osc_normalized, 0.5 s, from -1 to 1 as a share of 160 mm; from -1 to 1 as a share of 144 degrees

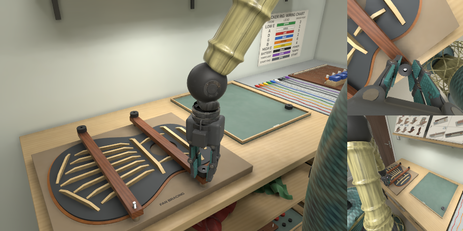R 412 137 80, 0 0 -100, -92 -40 0, 28. Base. Camera 63 554 501, 66 -60 -45, -68 -73 -2

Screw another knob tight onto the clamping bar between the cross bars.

[-0.003, 0.000, 0.001, -0.002, 0.003, 0.410, 0.31, 0.000, 0.000, 0.000]
